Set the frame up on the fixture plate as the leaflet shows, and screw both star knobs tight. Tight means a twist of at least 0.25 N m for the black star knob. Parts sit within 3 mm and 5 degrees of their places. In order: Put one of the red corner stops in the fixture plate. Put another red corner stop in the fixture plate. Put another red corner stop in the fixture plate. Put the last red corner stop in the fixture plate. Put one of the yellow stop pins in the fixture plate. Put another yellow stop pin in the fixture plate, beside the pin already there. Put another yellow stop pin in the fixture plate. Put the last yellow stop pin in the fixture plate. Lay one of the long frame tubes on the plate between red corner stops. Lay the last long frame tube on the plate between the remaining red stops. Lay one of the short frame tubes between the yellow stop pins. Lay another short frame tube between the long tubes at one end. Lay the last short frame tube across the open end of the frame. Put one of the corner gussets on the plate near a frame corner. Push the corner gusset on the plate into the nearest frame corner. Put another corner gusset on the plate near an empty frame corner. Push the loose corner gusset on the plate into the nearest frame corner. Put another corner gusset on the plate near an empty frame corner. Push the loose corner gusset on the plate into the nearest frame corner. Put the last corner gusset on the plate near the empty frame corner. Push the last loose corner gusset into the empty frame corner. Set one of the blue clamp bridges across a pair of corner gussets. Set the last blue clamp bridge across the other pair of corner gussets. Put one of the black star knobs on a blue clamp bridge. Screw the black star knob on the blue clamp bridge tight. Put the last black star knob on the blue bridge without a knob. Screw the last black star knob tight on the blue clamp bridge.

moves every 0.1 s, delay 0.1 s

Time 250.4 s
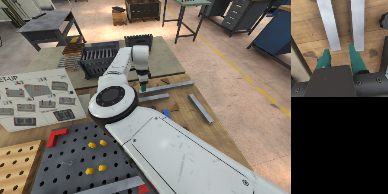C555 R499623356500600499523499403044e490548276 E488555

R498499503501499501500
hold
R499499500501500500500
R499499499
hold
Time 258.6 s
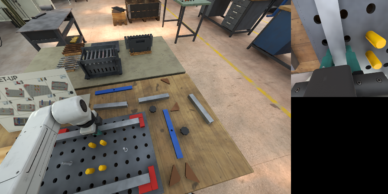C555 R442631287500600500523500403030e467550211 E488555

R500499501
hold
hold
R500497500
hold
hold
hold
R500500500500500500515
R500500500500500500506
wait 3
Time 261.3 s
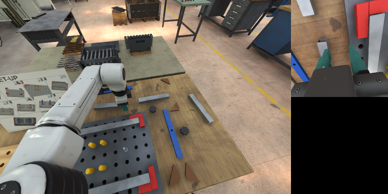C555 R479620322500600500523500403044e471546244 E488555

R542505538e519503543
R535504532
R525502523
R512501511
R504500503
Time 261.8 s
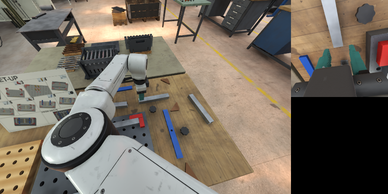C555 R497623339500600500523500403044e478548260 E488555

hold
R500499500
hold
hold
R499499499
hold
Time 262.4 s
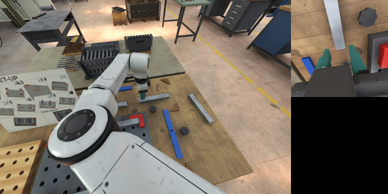C555 R497623339500600500523500403044e478548260 E488555

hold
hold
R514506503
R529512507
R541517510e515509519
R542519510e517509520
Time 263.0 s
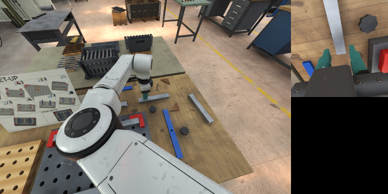C555 R504626341500600500523500403044e482550264 E488555

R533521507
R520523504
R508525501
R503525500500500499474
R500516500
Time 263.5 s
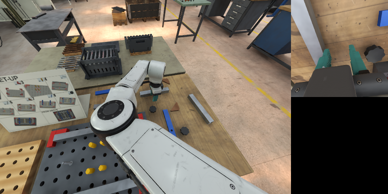C555 R516638343500600500523500403044e488558269 E488555

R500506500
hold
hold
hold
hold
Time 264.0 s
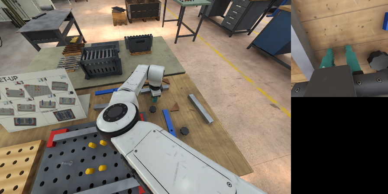C555 R516641343501600500523500403021e489559269 E488555

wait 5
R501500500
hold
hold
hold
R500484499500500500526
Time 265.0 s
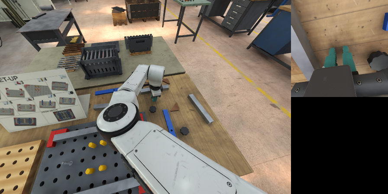C555 R517641343500600500523500403018e489559269 E488555

R501468501e492481500
R504461509e497476508
R509465519
R516475534500501500500
R520486544
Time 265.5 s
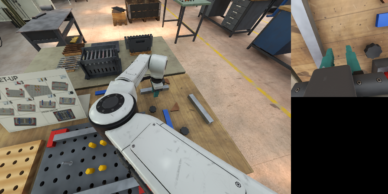C555 R519626349500600500523500403039e491550276 E488555

R520493542
R515495532
R508497517
R502499506
hold
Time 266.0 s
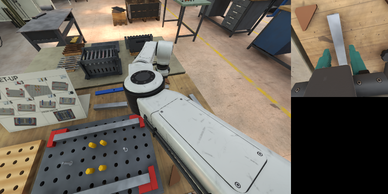C555 R526623365500600499522499402044e503549287 E488555

hold
R491511498
R482522496
R481529496
R486531497e502513497
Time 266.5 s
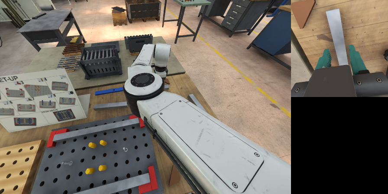C555 R521629364500600500522500402044e503553286 E488555

R493530498
R498526499500500501474
R500515500
R500505500
R500500500501500500500
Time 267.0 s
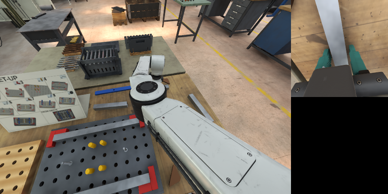C555 R519641364500600500522500402044e506557286 E488555

hold
hold
hold
hold
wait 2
R499485499500498500500
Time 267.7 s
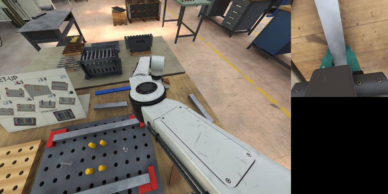C555 R519641364500600500522500402030e505557286 E488555

R497471496500496500500
R490463486500493500500
R482465474500489500500e464482476
R473473461500485500500e457486463
R468483452500482499500e457493456
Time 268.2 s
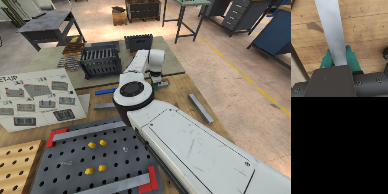C555 R513627356499600501534501406030e490550275 E488555

R465490448499480499500e460496450
R465491447499478500500e465496449
R465491447499477500500e469495447
R465491447500476499500e473496445
R465491447500475499500
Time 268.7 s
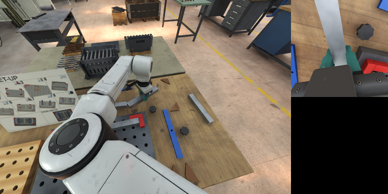C555 R496622329499600501567501426030e472548247 E488555

R465491447499474500500
R465491448499474500500
R465491448499475500500e490495444
R465491447500475500500e493493442
R465491447500475500500e497494444
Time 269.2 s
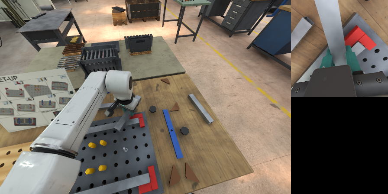C555 R478618301499600500593501464030e466547217 E488555

R465491448500476499500e501495446
R465490449500478499500e504493449
R466491448499480500500
R466491448499482500500
R468492452500484500500
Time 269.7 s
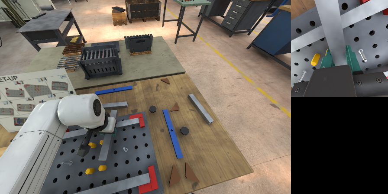C555 R460614273500600500600500505030e469544189 E488555

R472494458500487500500
R482502472500491500500
R490509485500495500500
R496508494
hold
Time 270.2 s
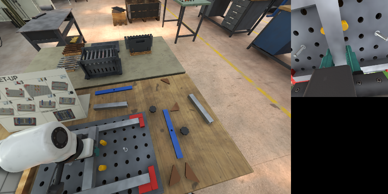C555 R449615257500600500597500522030e473545179 E488555

hold
hold
R501503500498500500500
R501507499496500500500e496498509
R501510498495500499500e496499510
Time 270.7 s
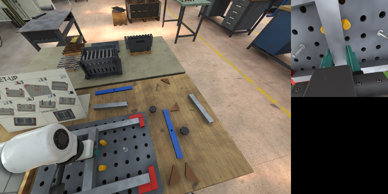C555 R449617257500600497597500522030e472545180 E488555

R500511498495500499500e497502509
R500514499e499505506
R500514501e500507504
R500509503e500506504
R500504504e499503505
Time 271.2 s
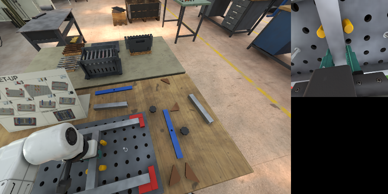C555 R449624257501600493597500522030e472548184 E488555

R499502503502500501500e501502499
R500503502504500501500e503504494
R500504501505500501500e504506493
R500505501505500501500e505507492
R500509500e504507495
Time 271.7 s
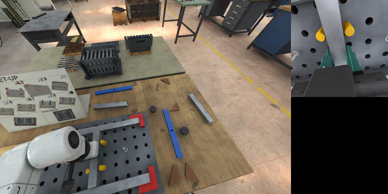C555 R449627257500600499597501522030e473550181 E488555

R501511500e502507499
R501510499e501505501
R500507500
R500503500
hold
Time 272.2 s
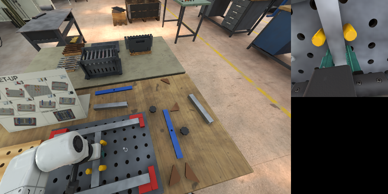C555 R449631257500600500597500522030e474553181 E488555

hold
R500499500
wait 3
R500500500500500500514
R500500500500500500506
hold
hold
R500494500500500500507
R501482499
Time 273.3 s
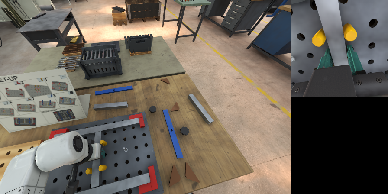C555 R449631257500600500597500522036e474553181 E488555

R500471501500498500500
R499466507500493500500
R497471519500486500500
R496484535500480500500e488494532
R494497548500473500500e487500545
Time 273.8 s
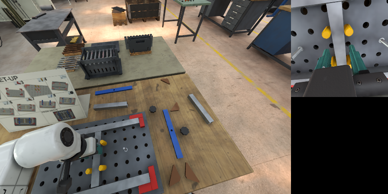C555 R448617263500600500593500536044e470547187 E488555

R493503555500467500500e489506554
R492505556500464500500e493509555
R492506555500462500500e496506556
R493506555500462500500
R492505556500462501500
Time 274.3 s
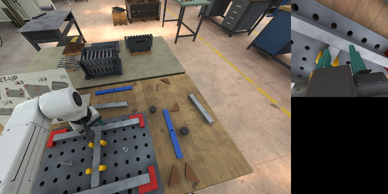C555 R444619291501600499554500584044e467550216 E488555

R492506556500463501500
R492506557501465501500
R493506555501470501500e516497563
R493505547500478501500
R494502533500486501500
